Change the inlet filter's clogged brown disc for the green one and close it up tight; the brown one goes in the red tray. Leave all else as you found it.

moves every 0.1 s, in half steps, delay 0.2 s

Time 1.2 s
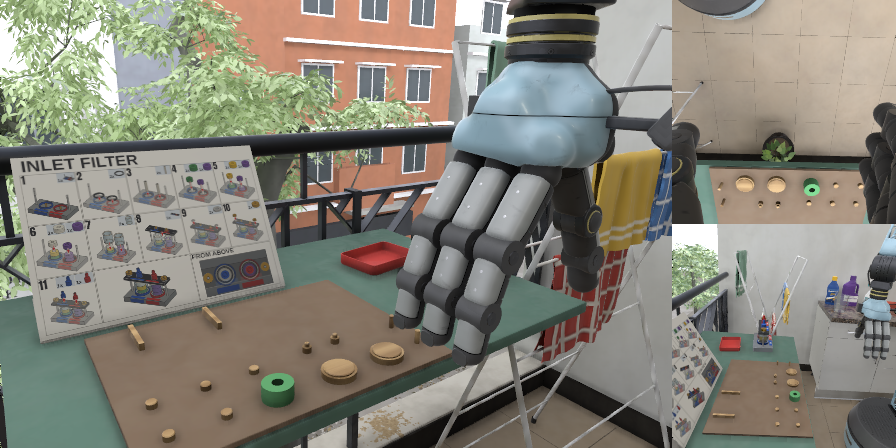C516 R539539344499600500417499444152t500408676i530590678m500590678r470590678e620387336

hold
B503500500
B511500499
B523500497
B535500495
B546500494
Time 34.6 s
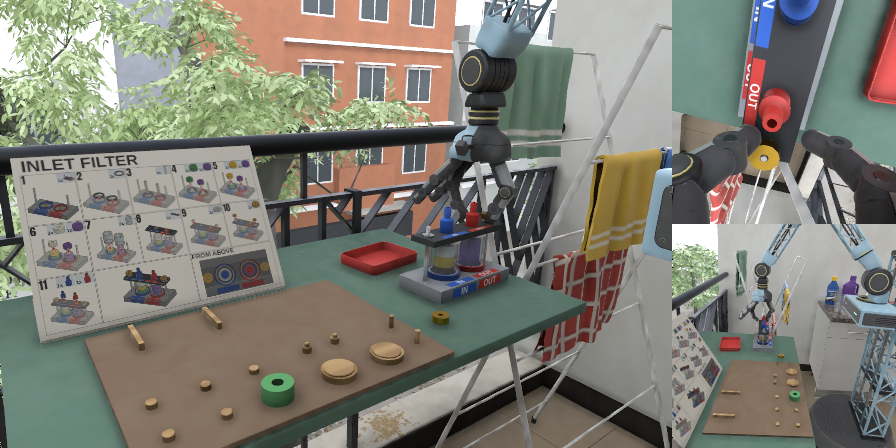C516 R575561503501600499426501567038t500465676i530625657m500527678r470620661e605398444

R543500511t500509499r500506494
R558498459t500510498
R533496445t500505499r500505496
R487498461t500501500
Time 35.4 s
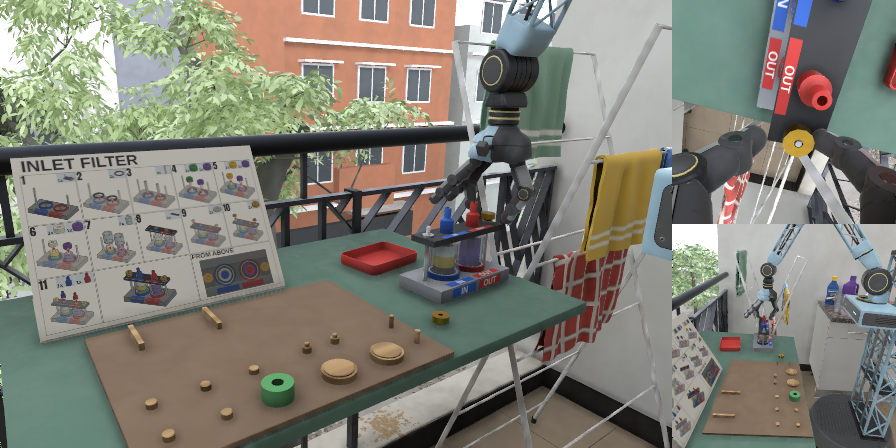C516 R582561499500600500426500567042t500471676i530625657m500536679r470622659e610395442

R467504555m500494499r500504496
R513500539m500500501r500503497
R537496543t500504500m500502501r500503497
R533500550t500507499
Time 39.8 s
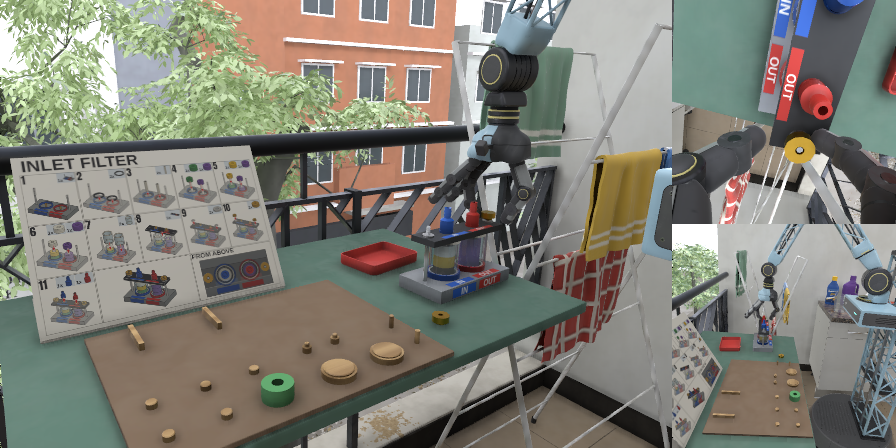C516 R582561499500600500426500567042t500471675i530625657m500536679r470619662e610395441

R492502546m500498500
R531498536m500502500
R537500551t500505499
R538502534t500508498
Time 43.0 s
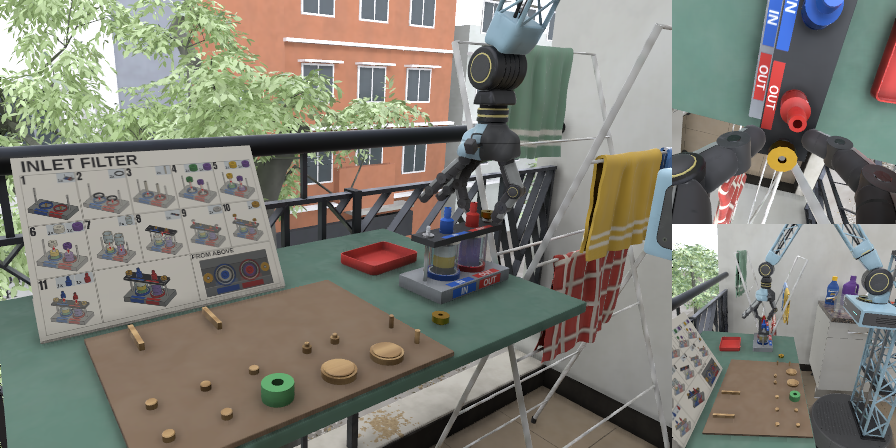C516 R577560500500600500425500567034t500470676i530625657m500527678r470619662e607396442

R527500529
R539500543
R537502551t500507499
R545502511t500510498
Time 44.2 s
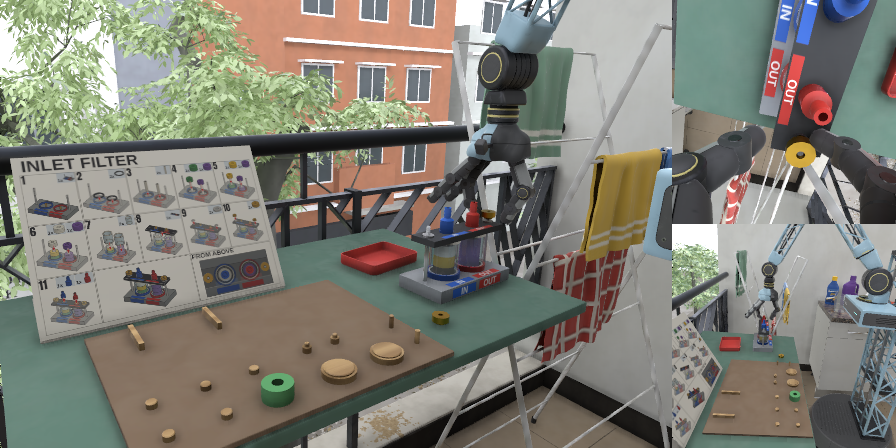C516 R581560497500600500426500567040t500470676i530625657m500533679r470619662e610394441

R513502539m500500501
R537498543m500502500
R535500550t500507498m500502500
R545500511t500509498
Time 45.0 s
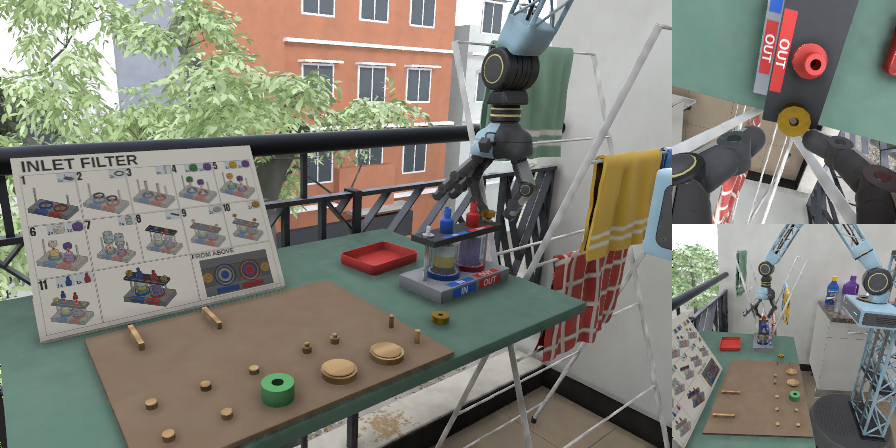C516 R587560504500600500426500567034t500471675i530625657m500529678r470619662e613397445

R466502452m500492499
R457500491t500499500m500489498
R441500543m500489498
R464502556m500495499
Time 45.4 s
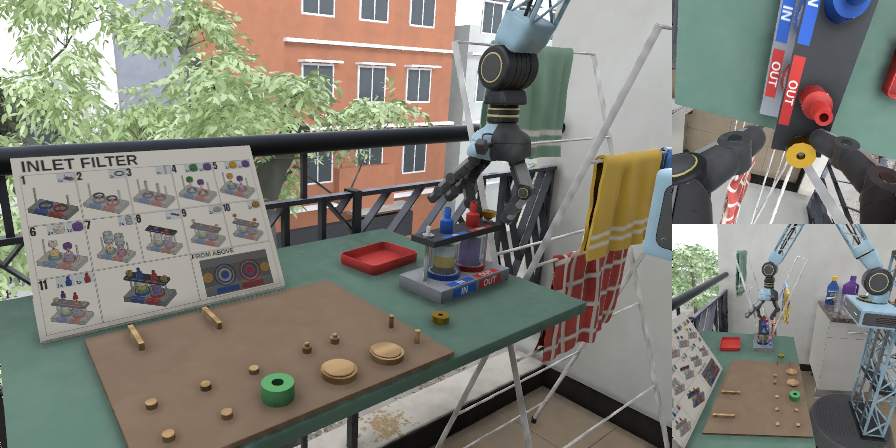C516 R581560497500600500425500567039t500470676i530625657m500533679r470619662e610394441

R513500539m500501500
R539498543t500504499
R537500551t500507499
R545502511t500510498
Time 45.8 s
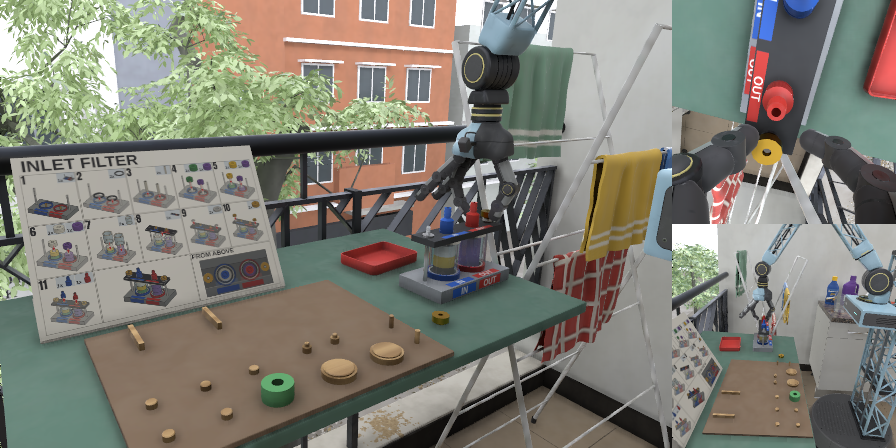C516 R577560504500600499426501567039t500463677i530625657m500526677r470619662e607398444

R558498461t500511498
R534496443t500504499
R488498465t500499500
R457502491
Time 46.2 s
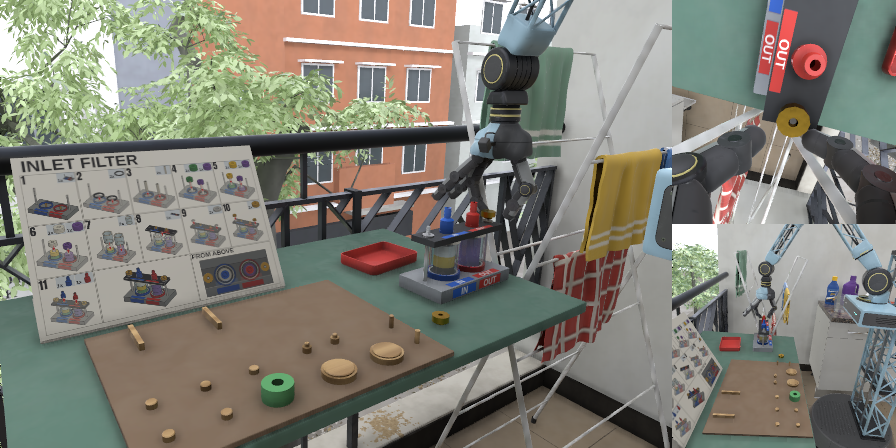C516 R587560504500600500426500567034t500472676i530625657m500529678r470619662e613397445

R462500501m500493499
R483498507m500493499
Rm500498500
hold
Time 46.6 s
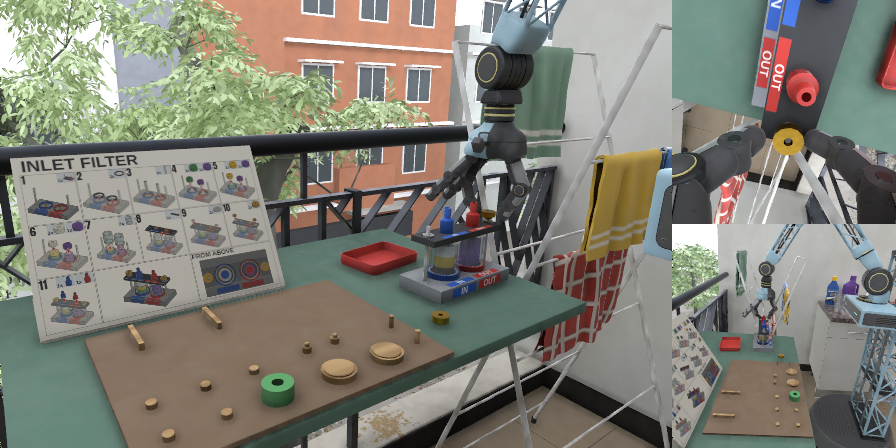C516 R582560503500600500426500567035t500471676i530625657m500529678r470619662e610396443

Rm500501500
hold
Rt500503500m500497500
Rt500504500m500495500
Rt500504500
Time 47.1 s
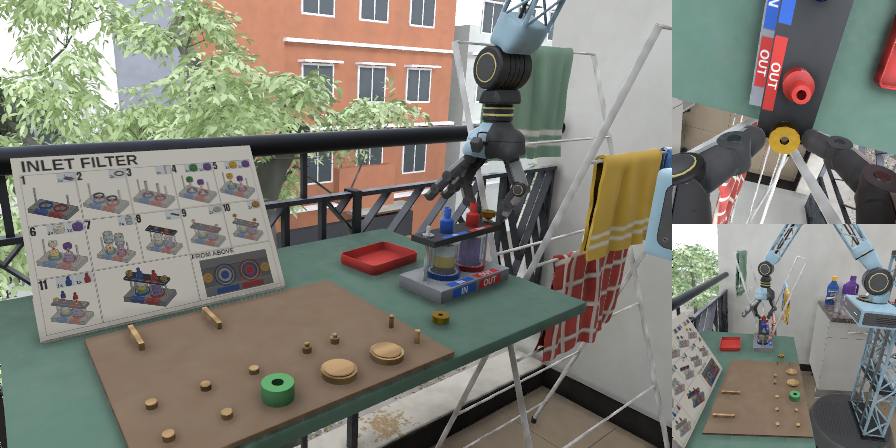C516 R581560503500600500425500567034t500470676i530625657m500527678r470619662e610396443

Rt500504500m500495500
Rt500499500m500499500
Rt500503499i500498502m500494498r500505496
Rt500507498i500493506m500488496r500501499
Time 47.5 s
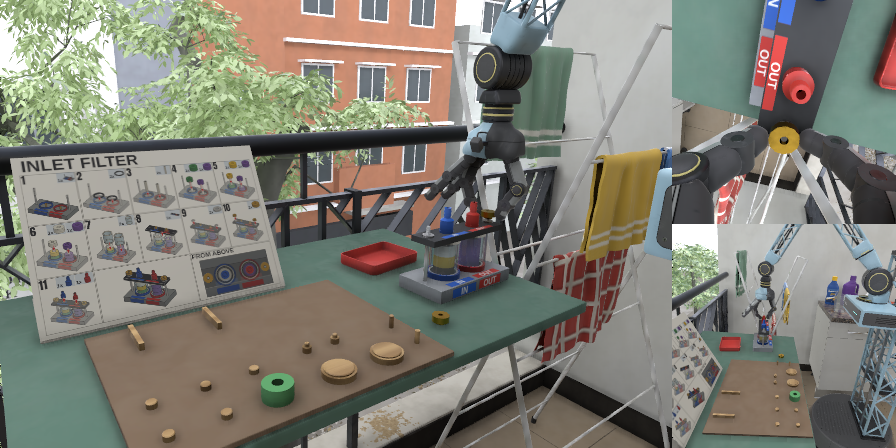C516 R581560504500600500425500567026t500474676i530625657m500523678r470619662e610396443

Rt500511496m500483493r500497503
R500498500i500493506r500493506
R500494500t500510497i500492506m500483494r500492506
R500492500i500492506r500493505
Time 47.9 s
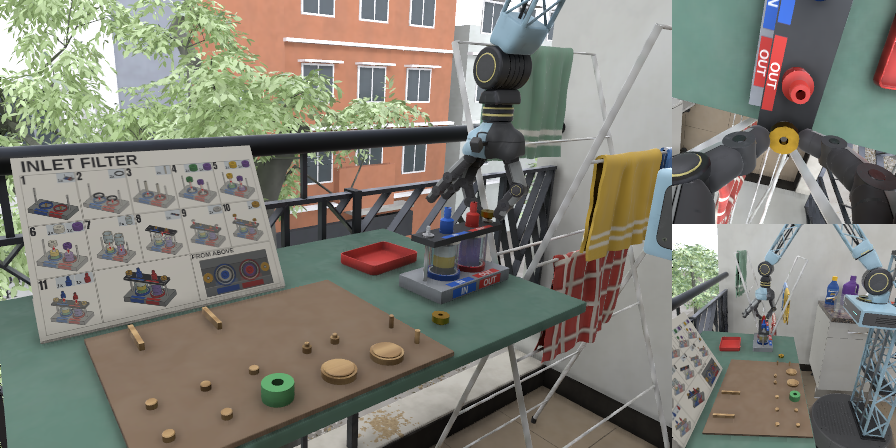C516 R581560504500600500425500567023t500475675i530620661m500522678r470618663e610396443

R500492500i500492506r500495503
Ri500492505
hold
Ri500497502
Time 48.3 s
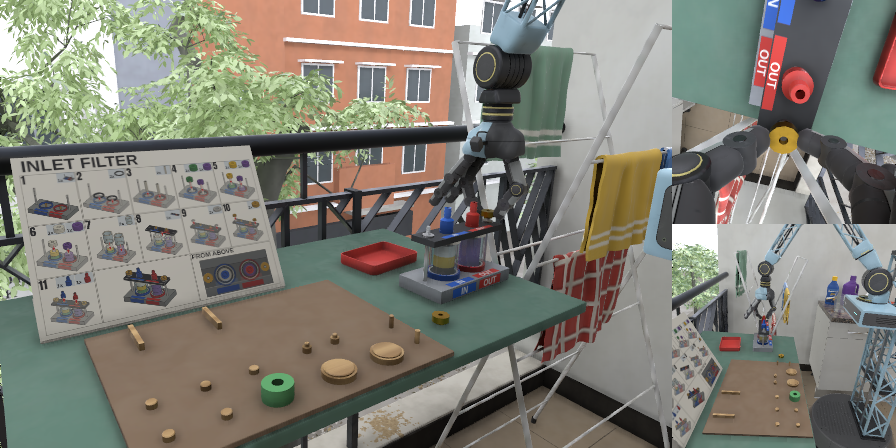C516 R581559504500600500425500567023t500476675i530611668m500521678r470606672e610396443

R500496500i500496502r500505497
R501478498
R498458501
R488452511500498500500i500497501
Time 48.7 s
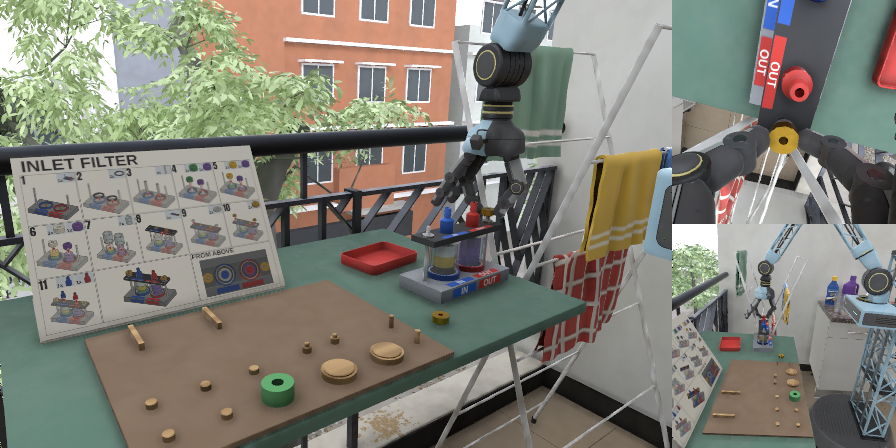C516 R581558504500600500425500567023t500476675i530604672m500521678r470604673e610396443

R479460523500494500500i500496502
R466486536500490500500
R457510546500488500500i500496502
R446536553500486500500
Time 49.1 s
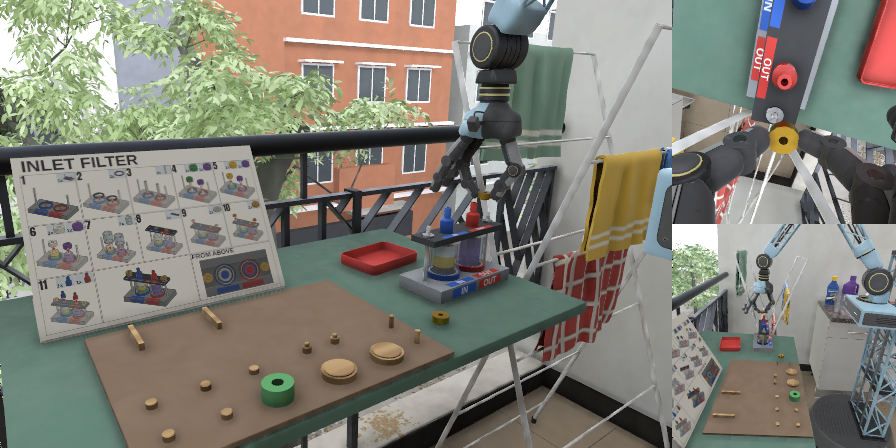C516 R578550506500600500424500565023t500476675i530600674m500521678r470608670e611392439

R440550559500484500500
R440560561500484500500
R440566561500484500500i500498500
R440572561502484501500
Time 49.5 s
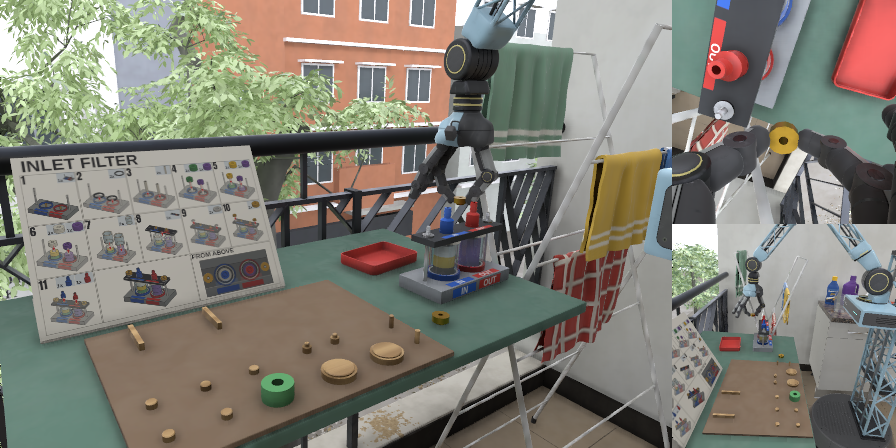C516 R567557517500600499417501556023t500476675i530597676m500521678r470608670e606401448

R440574559502484501500
R442574560502484501500
R442570560501484502500
R446566555503484503500
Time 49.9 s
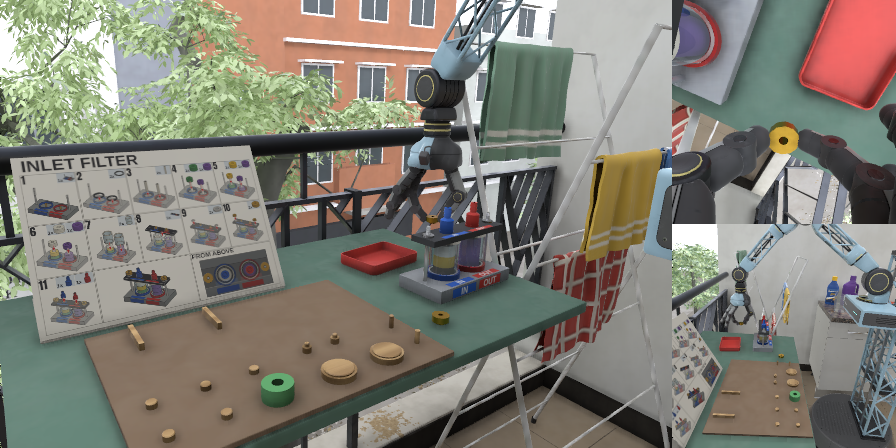C516 R555572530501600499412501547023t500476675i530595676m500521678r470608670e598418460

R455558545504486501500
R470548529
R485538514502496501500
R496522505
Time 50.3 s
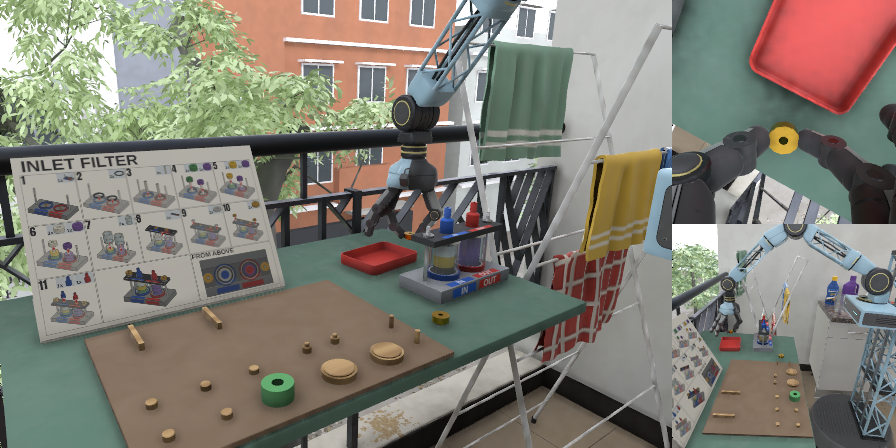C516 R545584540501600499407501538023t500476675i530595676m500521678r470608670e592435469

hold
hold
hold
hold
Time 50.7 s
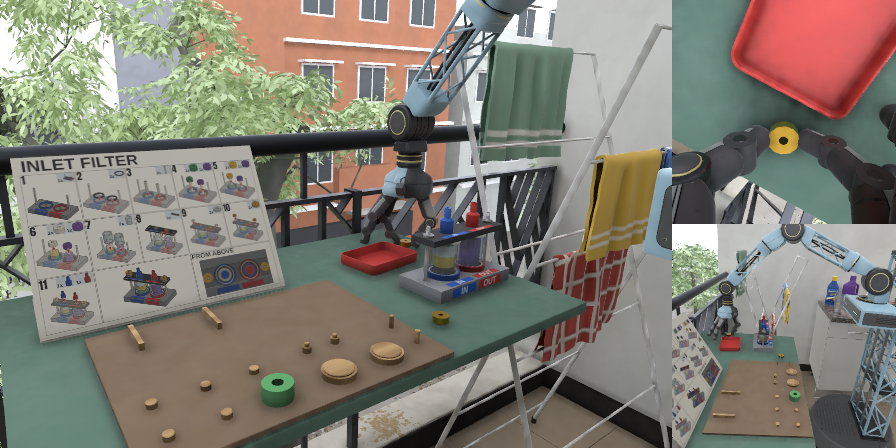C516 R544589541500600500407501537023t500476675i530595676m500521678r470608670e591441471

R502502501
R500506500
R499510502
R499512502
R502510501
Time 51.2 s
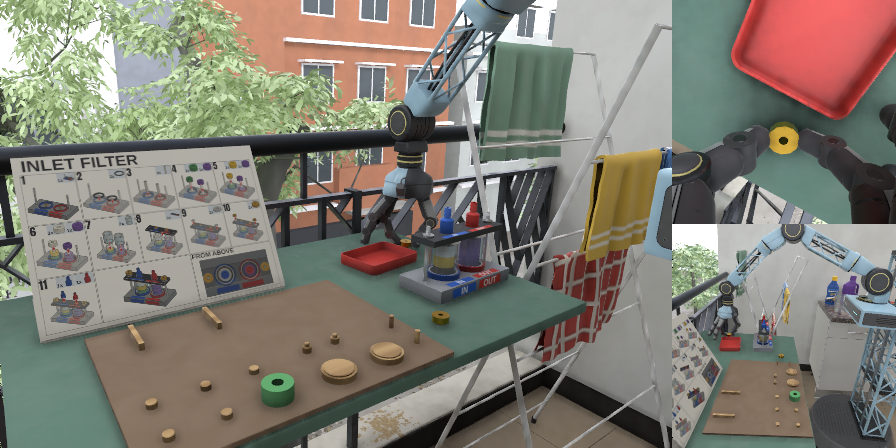C516 R544589541500600500407500537023t500476675i530595676m500521678r470608670e591441471

R502508501
R500504500
R500500500
hold
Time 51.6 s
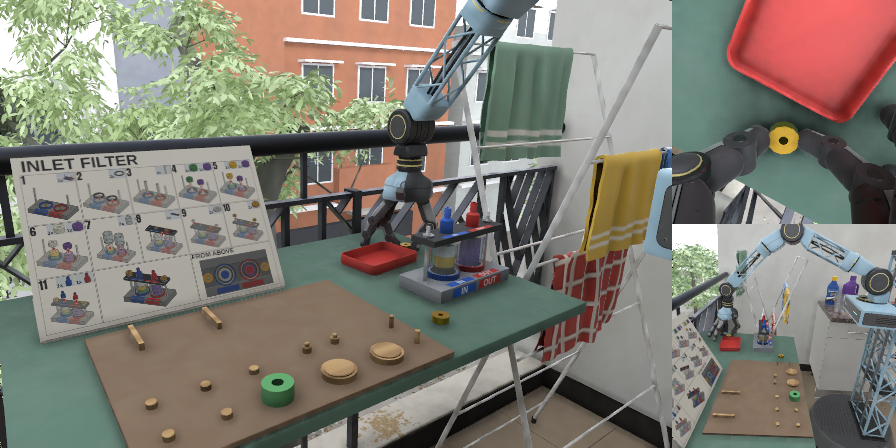C516 R544591541500600500407500537023t500476675i530595676m500521678r470608670e590442471

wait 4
Rm500485495
Rt500505499m500493498
Rt500499500m500499500
Rm500501500
Rt500499500
Rm500501500
Rt500499500i500502499m500502500r500501499
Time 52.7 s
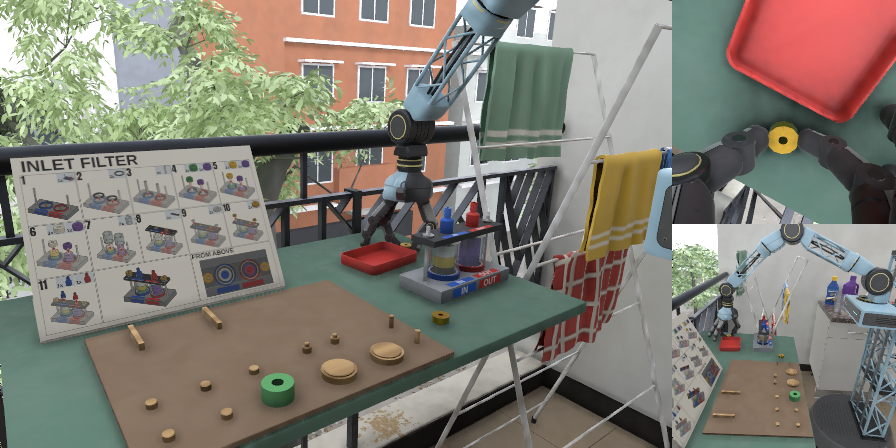C516 R544591541500600500407500537025t500474676i530595676m500522678r470608670e590442471

Rt500494500i500505498m500507500r500503498
Rt500491500i500515492m500510500r500507495
Rt500490500i500517491m500511500r500514489
Rt500492500i500516490m500509500r500511491
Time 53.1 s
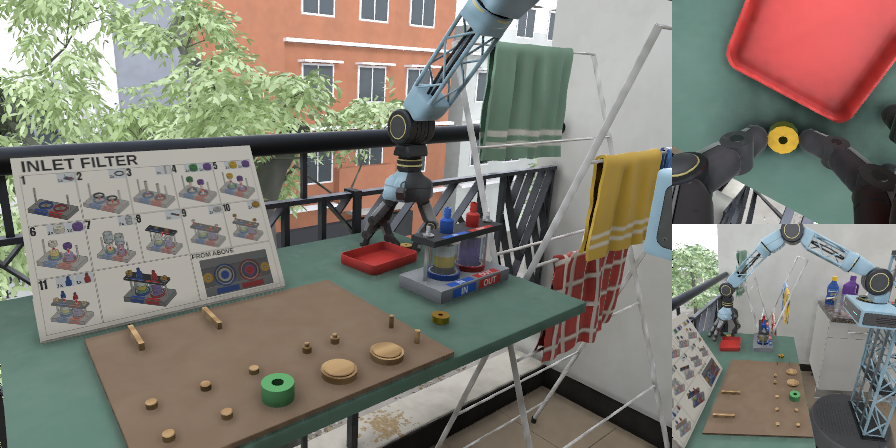C516 R544591541500600500407500537031t500471676i530598675m500526678r470608671e590442471

Rt500498500i500514490r500506495
Rt500502500i500512491r500505496
Ri500509493m500502501
Ri500505496m500501501
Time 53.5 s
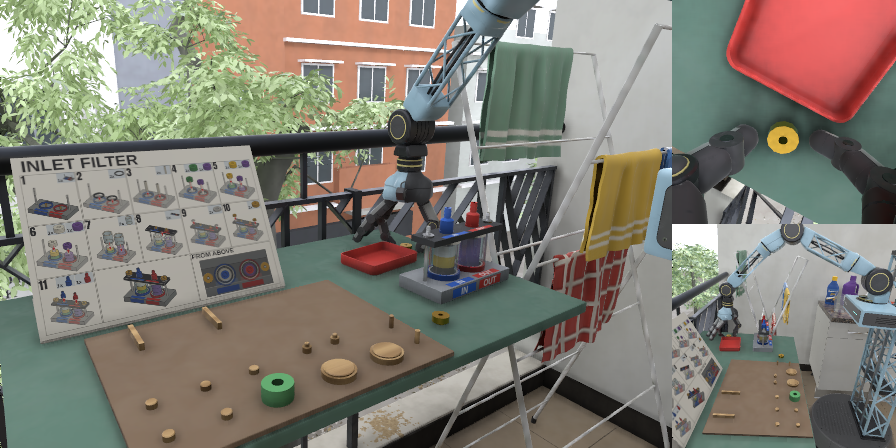C516 R544591541500600500407500537048t500464676i530617663m500535677r470615665e590442471

Ri500502498m500500501r500505496
Rm500499501r500505496
Rr500505496
Rm500498501r500504496
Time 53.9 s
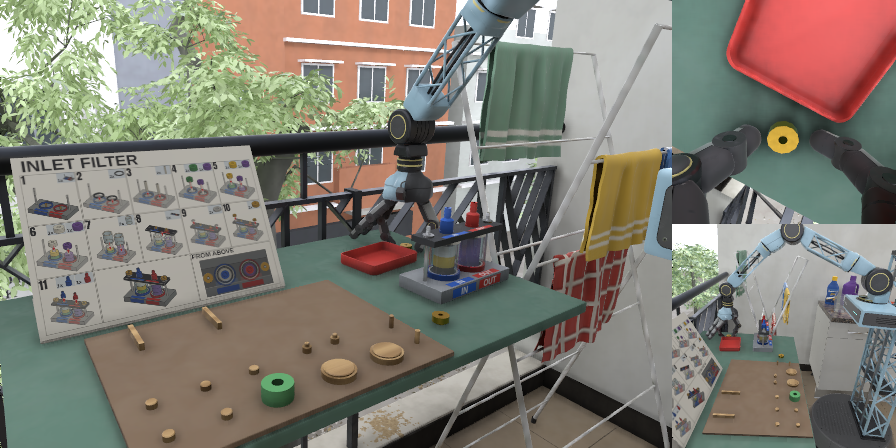C516 R544591541500600500407500537045t500466676i530624657m500535678r470619662e590442471

R501492498r500503497
R501476498m500498500
R500464500m500498499
R500464500
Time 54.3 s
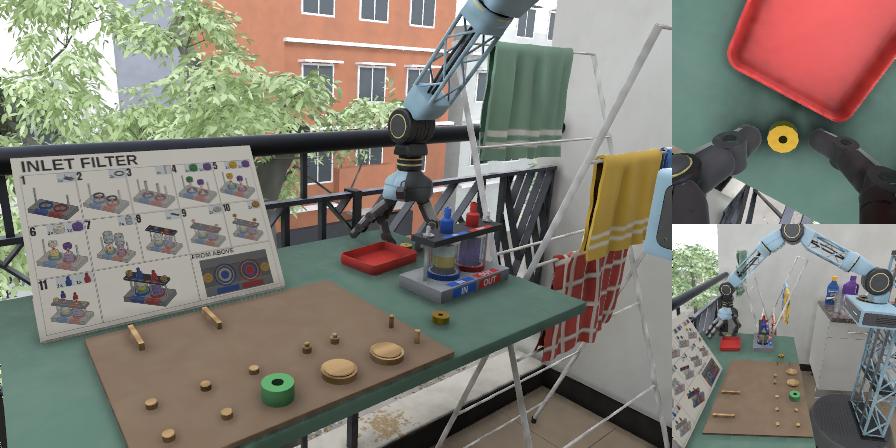C516 R544590541500600500407500537044t500466676i530624657m500533679r470624658e591442471

R500476500
hold
hold
hold
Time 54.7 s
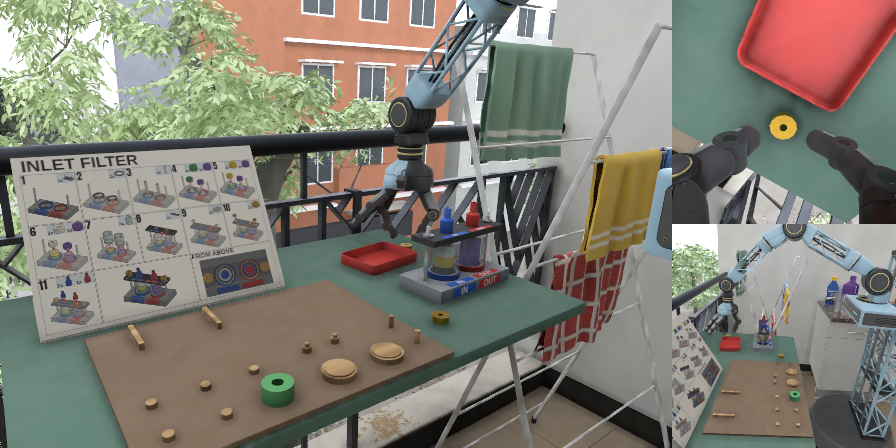C516 R544584541500600500407500537042t500466676i530624657m500531678r470624657e591437469

Rt500499500m500501500
Rt500490503i500495504m500510503r500495504
Rt500470506i500484512m500528505r500484512
Rt500452503i500473518m500548502r500473518
Rt500454499i500471517m500548497r500472517
Rt500468496m500533495r500480511
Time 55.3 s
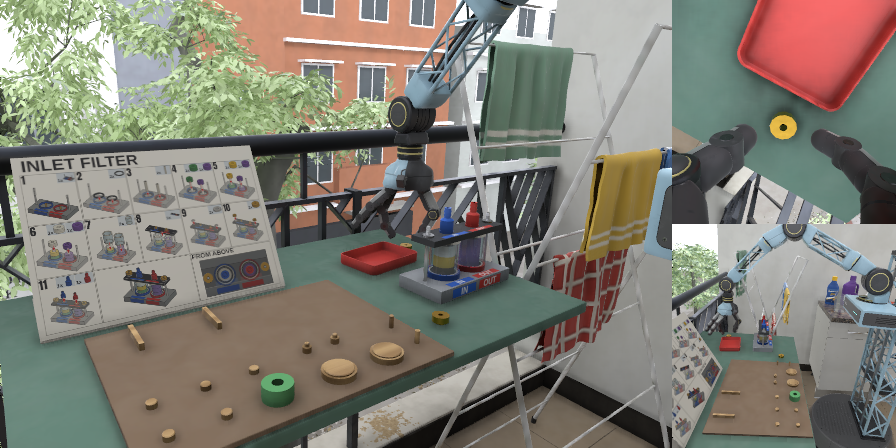C516 R544584541500600500407500537061t500458679i530620661m500541681r470619661e591437469

Rt500480495m500516496
Rt500489496
hold
R500494500t500500499i500497501m500498500r500497500
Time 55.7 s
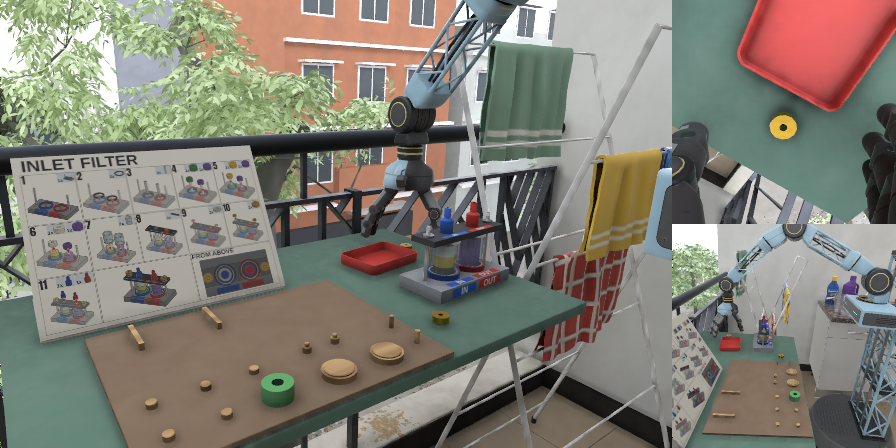C516 R544584541500600500407500537152t500413678i530592677m500588679r470592678e591437469

R501478496500502500500t500504499i500494500m500494500r500493500
R506456487500504500500t500508500i500491501m500491500r500491500
R512434466500510500500t500510500i500489500m500490500r500490500
R520422448500516500500t500510499i500489499m500490499r500490499
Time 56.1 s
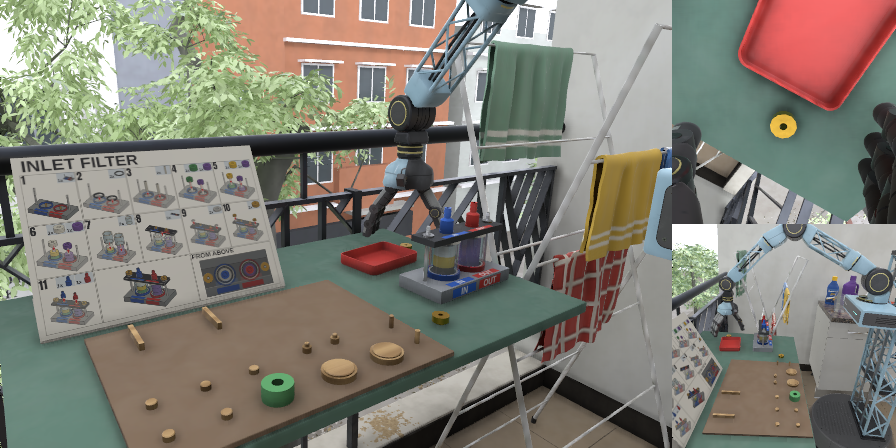C516 R544583541500600500407500537152t500410677i530588678m500587679r470588679e592436469

R523416436500518500500t500508499i500490499m500490499r500490499
R525412432500520500500t500507499i500490499m500490499r500490499
R523412432498520499500t500506500i500490500m500490500r500490500
R523414432498520499500t500507500i500489500m500489500r500489500
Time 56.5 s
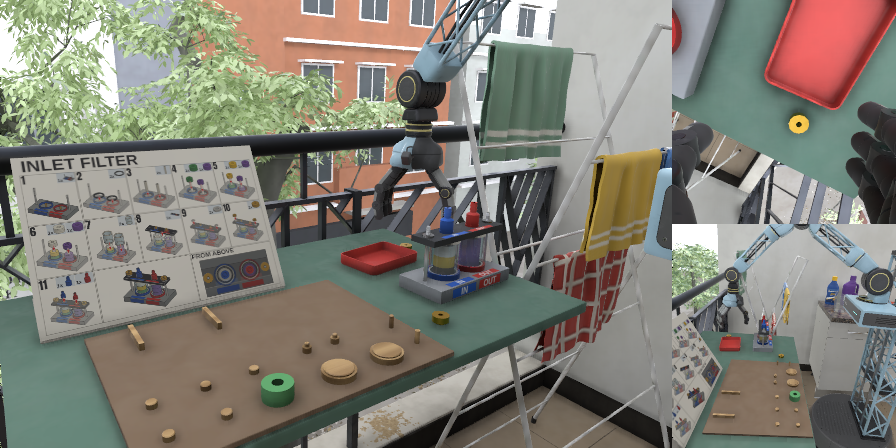C516 R548568532500600501411500546129t500422676i530574678m500574678r470574678e595421460

R523426438498518499500t500508500i500489501m500488501r500488501
R522438440498516499500t500509499i500489500m500488500r500488500
R525456430496520499500t500509500i500488500m500488500r500488500
R529468417498524499500t500509500i500488500m500489500r500488500
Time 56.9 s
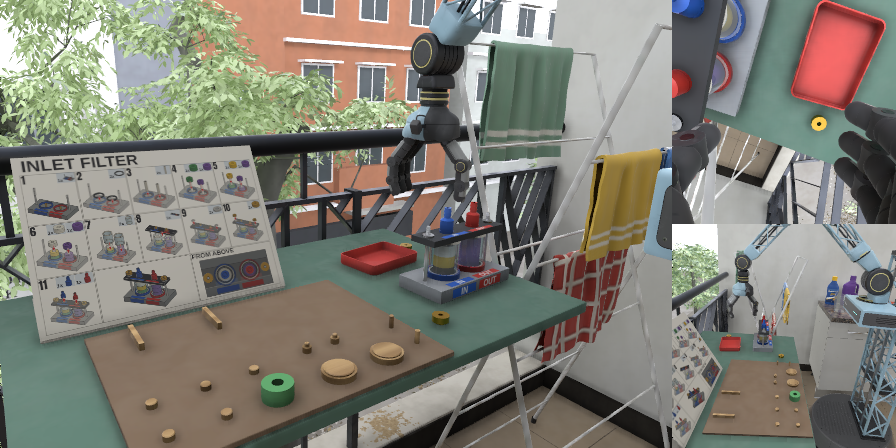C516 R552553520499600501417499556112t500428676i530563678m500563678r470564678e599403447

R532474407499526498500t500509500i500495500m500495500r500495500
R532478409499526498500t500510500i500495500m500495500r500495500
R527492423498522499500t500511500
R522508442498518499500t500510500m500498500
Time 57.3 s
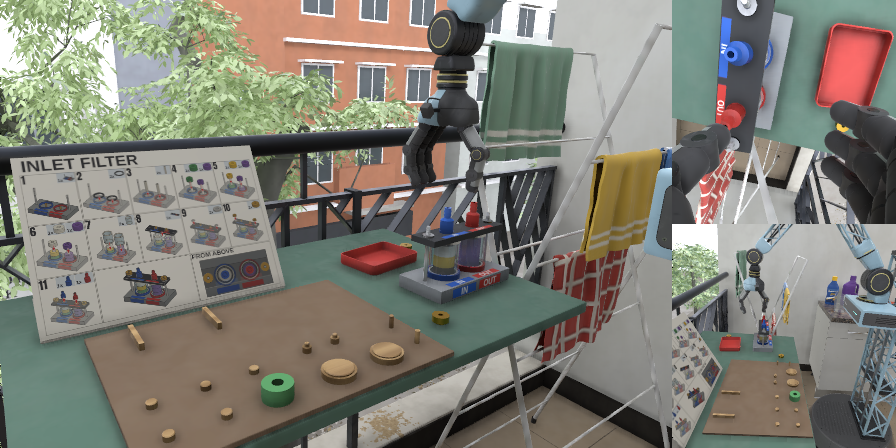C516 R557545505499600501426499568089t500437676i530550678m500550678r470550678e602392434

R515522465498510499500t500502500i500497500m500497500r500497500
R506530481498506499500t500501500i500499500m500499500r500499500
R502522492t500502500
Rt500504500i500499500m500499500r500499500
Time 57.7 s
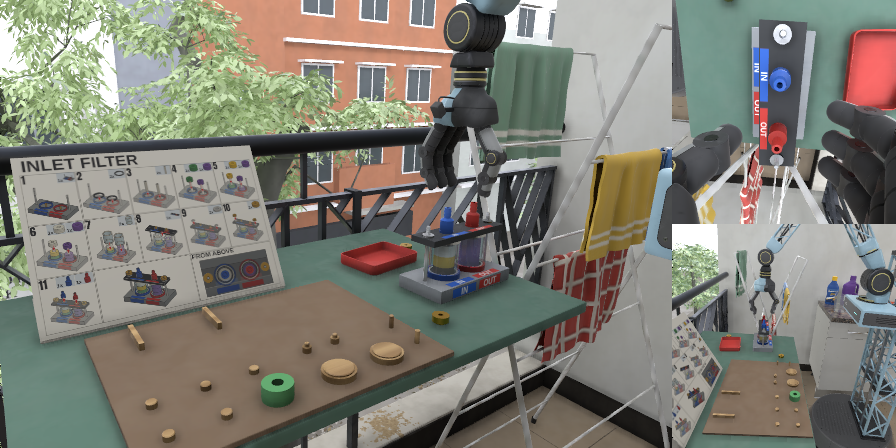C516 R563544490500600501438499578075t500448676i530547678m500546678r470547678e603387427

Rt500508500i500496500m500497500r500496500
Rt500502500i500501500m500501500r500501500
Ri500501500r500501500
R500510500
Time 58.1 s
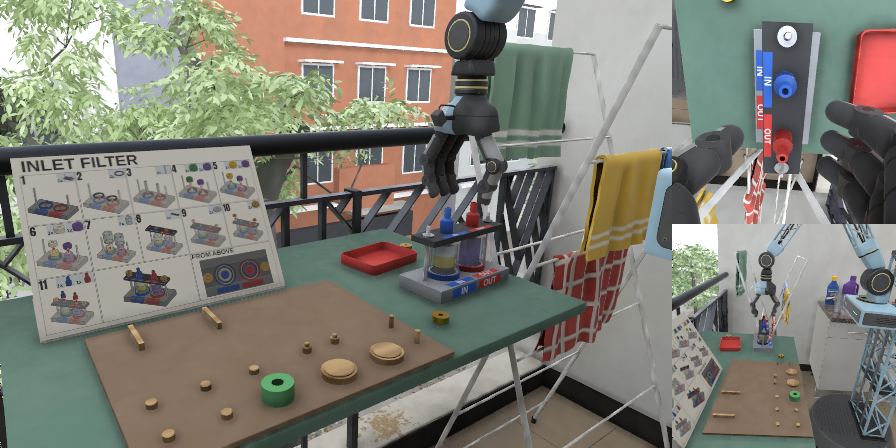C516 R563547489500600500439500579071t500451676i530545678m500545678r470545678e602388428

R500528500
R500548500500498500500
R498562499
R501564498
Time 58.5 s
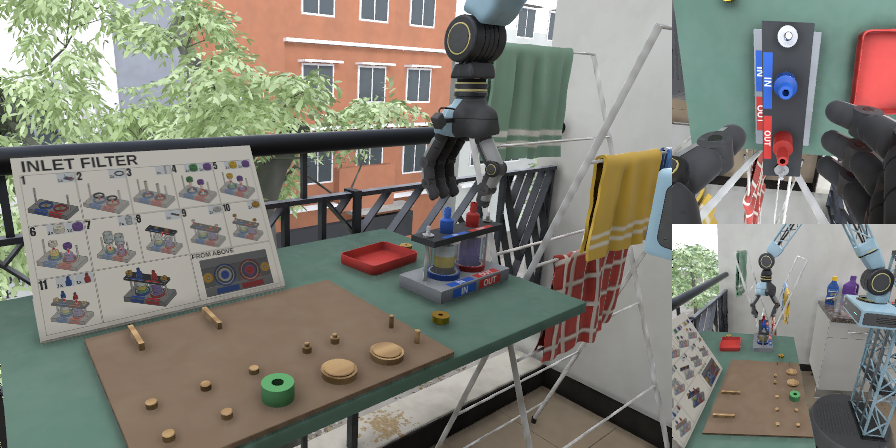C516 R563550489500600500438500579071t500452676i530546678m500546678r470546678e601389429

R501558498
R500544500
R501534498
R500520500
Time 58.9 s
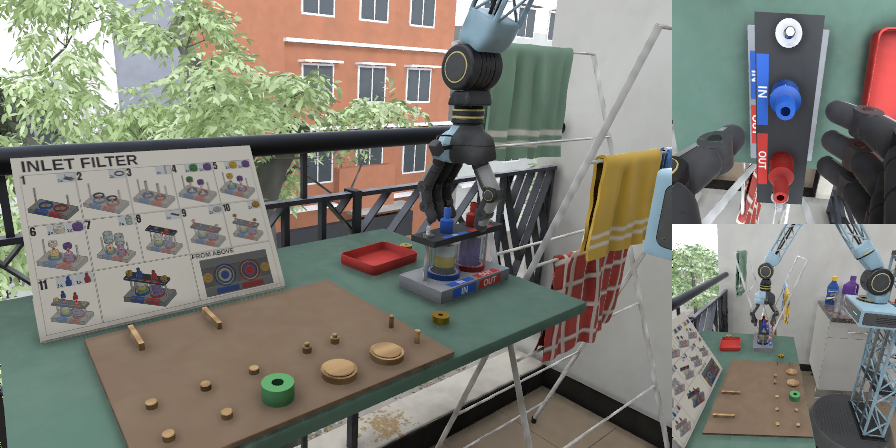C516 R563562489500600500438500578071t500452676i530546678m500546678r470546678e597395436

hold
hold
hold
hold
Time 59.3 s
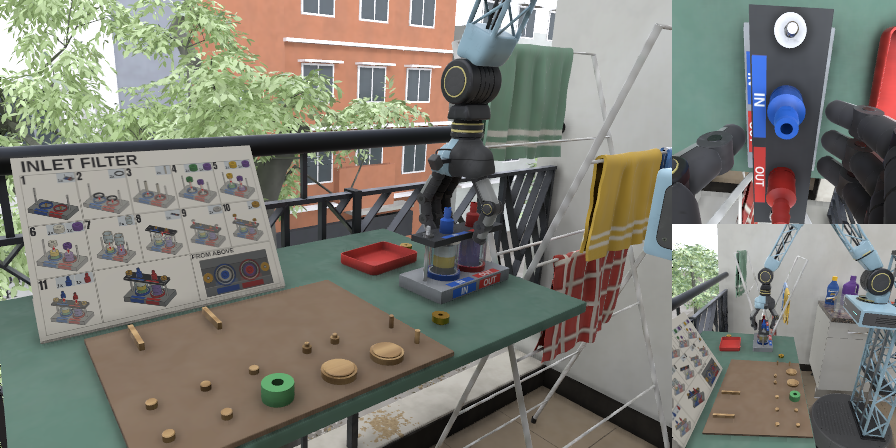C516 R563567489500600500438500578071t500452676i530546678m500546678r470546678e595398439

Rt500502500i500498500m500498500r500498500
Rt500506500i500494500m500494500r500494500
Rt500509500i500491500m500491500r500491500
Rt500511500i500489500m500489500r500489500
Rt500512500i500489500m500489500r500489500
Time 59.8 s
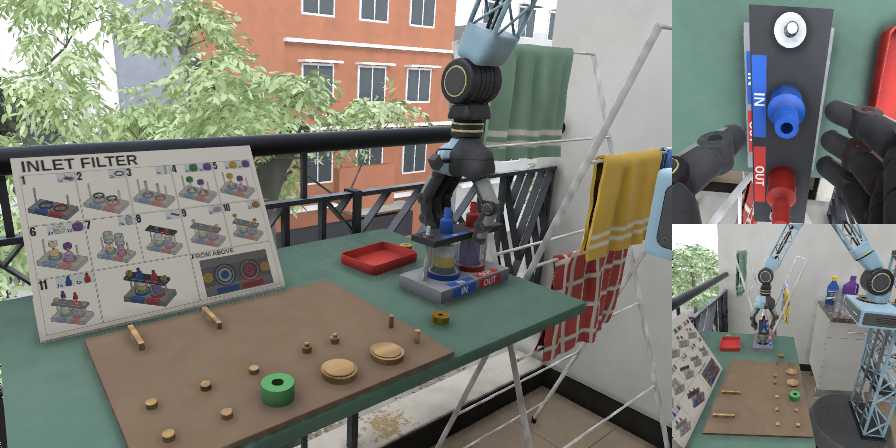C516 R563567489500600500438500578068t500453676i530544678m500545678r470544678e595398439

Rt500507498i500497499m500497499r500497499
Rt500518495i500493498m500493498r500492498
Rt500528490i500487496m500488496r500487496
R500494500t500528491i500486497m500486497r500486497
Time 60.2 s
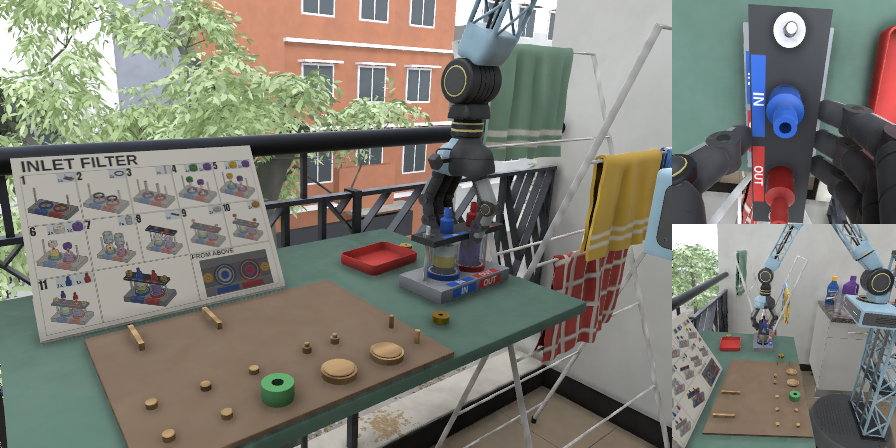C516 R563567489500600500438500578054t500460676i530537678m500537678r470537678e595398439

R500470500t500529490i500483496m500484496r500483496
R500446500t500528491
R497428497
R490430493
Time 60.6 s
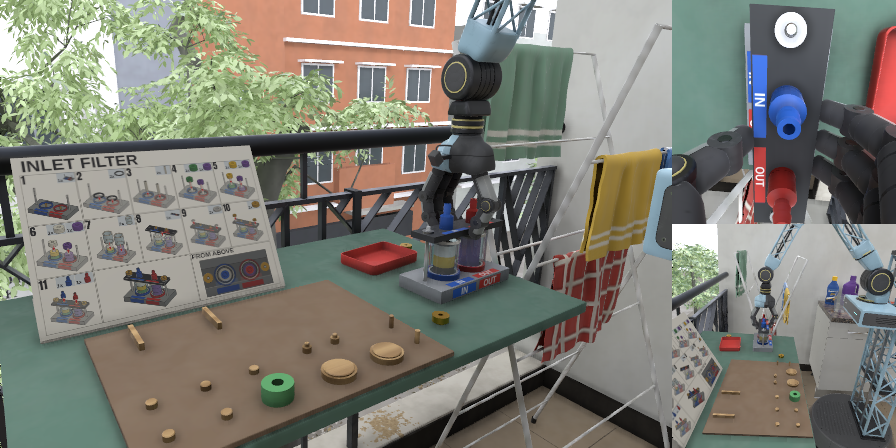C516 R563563489500600500438500578052t500462675i530537678m500537678r470537678e596397438

R470448483
R450472472
R425496459
R409508448501502498500
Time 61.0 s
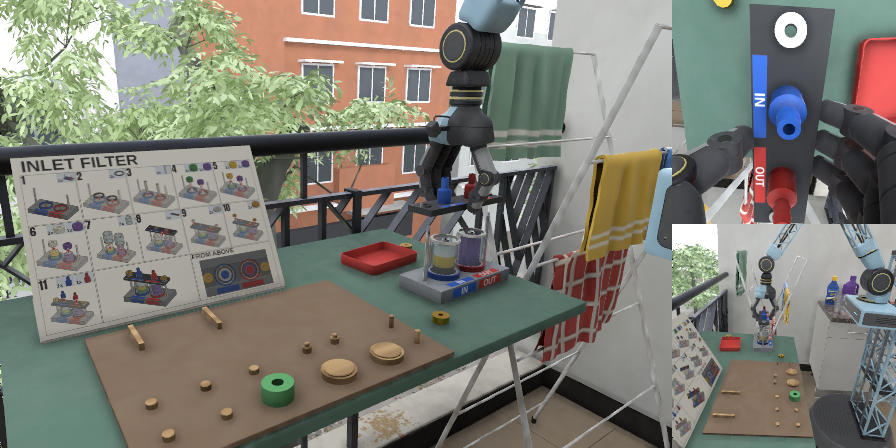C516 R559551487500600500438500578052t500462675i530537678m500537678r470537678e599390430

R401512441
R399510440500502500500
R399510440
R399512440
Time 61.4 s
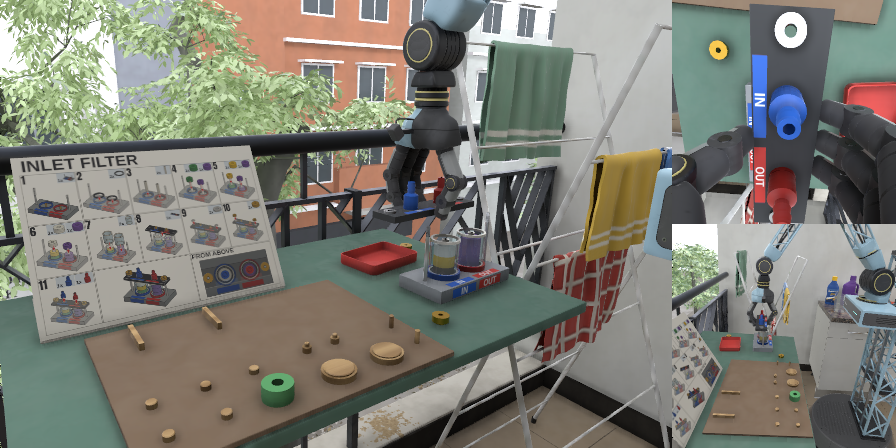C516 R541553476501600500439500579052t500462675i530537678m500537678r470537678e589391425

R397512440
R399512440499502502500
R400516443
R400518443
